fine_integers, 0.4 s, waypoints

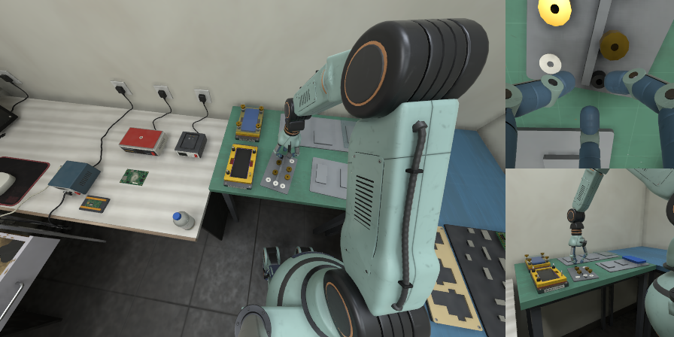R 471 61 868, 0 0 -100, 62 79 0, 29, tips 0 -22 147, 20 11 146, -20 11 147. Base. Camera 38 210 1503, 49 0 -87, -1 -100 0
47108,6098,86846,-10289,-29654,-14,2931,0,-2249,14665,1964,1125,14638,-1975,1146,14669,0,0,0

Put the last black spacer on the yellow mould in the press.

47092,6248,84092,-10312,-29650,-2,2944,0,-2218,14659,1978,1124,14633,-1988,1146,14664,2,-2,0
